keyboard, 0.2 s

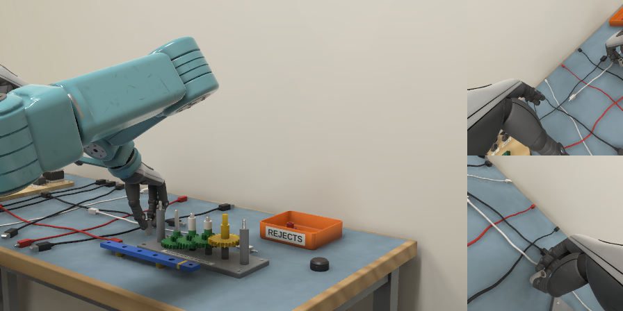R -173 346 1209, 4 100 6, 62 -7 78, 7, tips 15 36 124, 24 59 126, 6 57 126. L -449 170 1288, 0 100 0, -62 0 -78, 96, tips 15 12 123, 21 -106 124, 4 -106 125. Base. Camera 375, 0 17 98, 100 1 0

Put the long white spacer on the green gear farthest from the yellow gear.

R> r2 x7 thumb 1 10 -3 index -1 -3 -2 middle 0 -4 -2
